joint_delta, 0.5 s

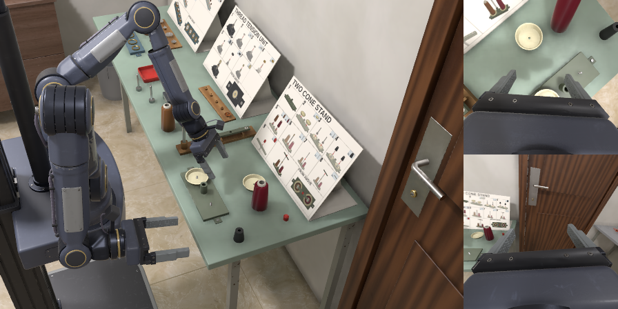R joints 105 4 0 140 83 91 2, 227 -446 362, 98 -13 -11, -10 -97 24, 110. L joints -6 60 7 104 50 -8 88, 510 8 84, 35 -36 -86, -71 -71 0, 102. Torso joints 574. Base. Camera 15 -1174 1302, 31 67 -67, 92 -39 4

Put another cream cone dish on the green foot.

R500501500500499501499500 L306625249238568730620500 B500500500
